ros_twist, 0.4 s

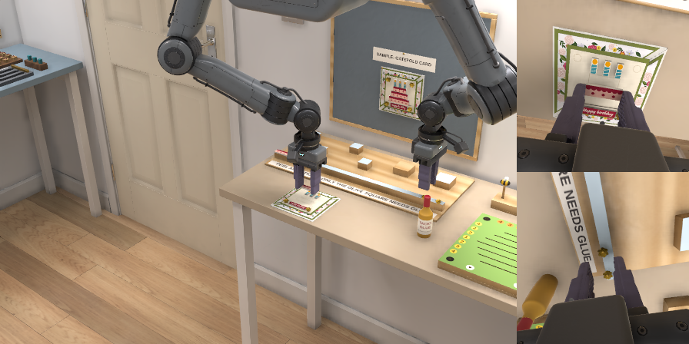R 272 -209 83, 0 0 -100, 100 2 0, 27. L 119 67 50, 0 0 -100, 1 -100 0, 41. Base. Camera -1145 -850 963, 66 57 -48, 64 -77 -4

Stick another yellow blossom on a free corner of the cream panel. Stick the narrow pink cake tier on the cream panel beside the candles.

right_twist: {linear: {x: 0.001, y: -0.003, z: -0.035}, angular: {x: 0.00, y: 0.00, z: 0.00}}
right_gripper: {position: 0.027}
left_twist: {linear: {x: -0.002, y: 0.000, z: -0.039}, angular: {x: 0.00, y: 0.00, z: 0.00}}
left_gripper: {position: 0.037}
cmd_vel: {linear: {x: 0.000, y: 0.000}, angular: {z: 0.000}}
